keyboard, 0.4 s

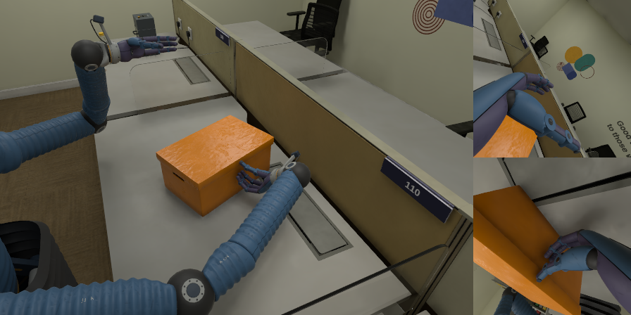R 14 750 907, -80 -5 59, -5 100 3, 34, tips 14 17 144, 23 66 142, 6 66 142, -10 67 138. L -222 330 1016, 99 -5 -9, -10 -21 -97, 116, tips 15 27 139, 23 -111 142, 6 -111 142, -11 -112 137. Camera 877, -1 61 79, 100 1 0

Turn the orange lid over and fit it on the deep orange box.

R> d11 r4 s11 z5 thumb 1 -4 0 index 0 3 0 middle 0 3 0 ring 0 2 0
